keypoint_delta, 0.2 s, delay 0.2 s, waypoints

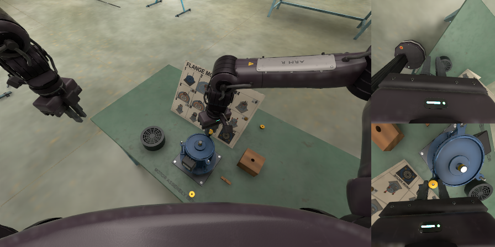R 105 520 321, 0 100 0, -93 0 -37, 24. L -359 398 302, 1 100 0, 17 0 99, 12. Base. Camera 1479, 0 82 57, 100 0 0

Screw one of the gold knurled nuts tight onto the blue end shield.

R502500499512501485488501514 L501499500500500500501501499 B500500500
